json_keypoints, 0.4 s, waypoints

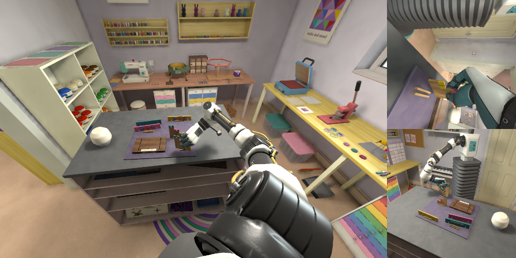R 436 -428 81, 67 36 -65, -45 89 4, 0, tips 15 39 124, 24 53 126, 7 54 125, -10 40 63, -21 39 57. Base. Head -49 41. Camera 40 -57 655, 49 -57 -66, -76 -65 0
{"arm": {"points": [355.3, -470.9, 159.2, 440.2, -436.6, 81.1, 431.2, -418.7, 81.8], "thumb": [15.0, 38.8, 124.2], "index": [23.8, 52.8, 125.7], "middle": [6.5, 54.4, 125.0], "ring": [-10.0, 40.3, 63.4], "little": [-21.0, 39.1, 57.1]}, "base": [0.0, 0.0, 0.000], "head": [-0.858, 0.718]}

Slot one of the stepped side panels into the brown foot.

{"arm": {"points": [423.2, -394.3, 179.6, 513.6, -387.2, 100.4, 510.0, -367.5, 100.6], "thumb": [17.2, 61.5, 115.3], "index": [20.9, 39.9, 120.8], "middle": [5.5, 44.4, 120.2], "ring": [-9.9, 40.3, 58.5], "little": [-21.0, 39.9, 53.2]}, "base": [-0.1, 0.1, 0.000], "head": [-0.857, 0.719]}
